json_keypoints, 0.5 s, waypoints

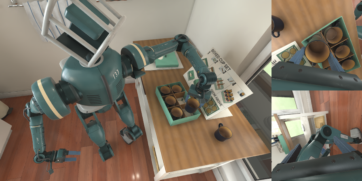R 105 -315 608, 40 77 -50, -17 -47 -86, 110. L 352 431 924, 1 -2 -100, -91 -42 0, 74. Base. Camera 524 -115 1616, -51 36 -78, 58 82 0
{"right": {"points": [56.5, -406.8, 667.6, 116.0, -284.0, 663.9, 94.0, -345.5, 551.5]}, "left": {"points": [351.6, 433.2, 1044.2, 309.5, 411.3, 924.3, 394.9, 451.4, 924.1]}, "base": [0.0, 0.0, 0.000]}

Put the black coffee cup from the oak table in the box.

{"right": {"points": [56.4, -406.8, 667.6, 115.8, -284.0, 664.0, 93.9, -345.5, 551.6]}, "left": {"points": [353.3, 432.8, 1016.0, 317.9, 413.6, 896.0, 390.1, 448.3, 895.9]}, "base": [-0.2, 0.1, 0.000]}
